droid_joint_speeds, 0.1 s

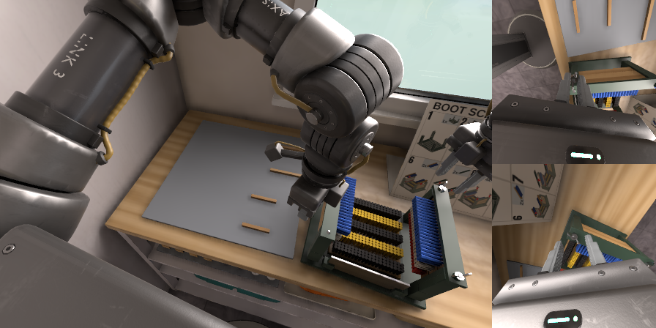R joints 111 28 -119 83 -74 21 16, 597 -282 205, 0 0 -100, -80 -60 0, 42. L joints 116 0 -105 117 -65 16 100, 388 7 214, 1 0 -100, 95 -30 1, 14. Torso joints 736. Base. Camera 122 30 629, 61 25 -76, 38 -93 0

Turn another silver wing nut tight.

[0.00, 0.01, 0.01, 0.03, 0.00, -0.01, 0.02, 0.62, 0.11, -0.37, -0.05, -0.32, 0.12, 0.18, -1.65, 1.00, 0.002, 0.000, 0.000, 0.00]
